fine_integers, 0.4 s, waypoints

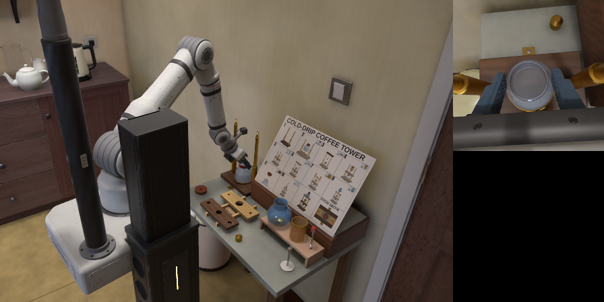R 154 -595 105, -6 -60 -80, -100 9 0, 55. Base. Camera -801 364 929, 65 -58 -49, -66 -76 3
15436,-59544,10465,17546,-19261,5831,5488,0,0,0

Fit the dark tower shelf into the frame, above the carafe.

15425,-59494,10784,17543,-19249,5814,6012,-71,0,1
